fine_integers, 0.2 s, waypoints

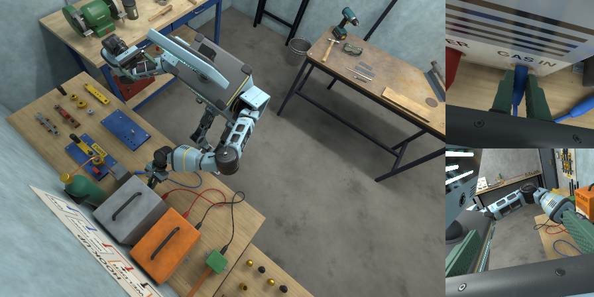R 343 -168 441, 1 100 -7, 100 -1 -7, 110. L 645 99 61, 60 2 -80, 3 -100 -1, 16. Base. Camera 727 521 1174, -39 -23 -89, -64 76 9
34333,-16840,44125,-12998,-12028,-11300,11000,64478,9929,6141,-29630,-330,-9854,1640,0,0,0

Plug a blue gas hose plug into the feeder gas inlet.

34253,-16871,44165,-12993,-12031,-11306,11000,64269,9845,6335,-29578,-350,-10083,35,-26,-1,1
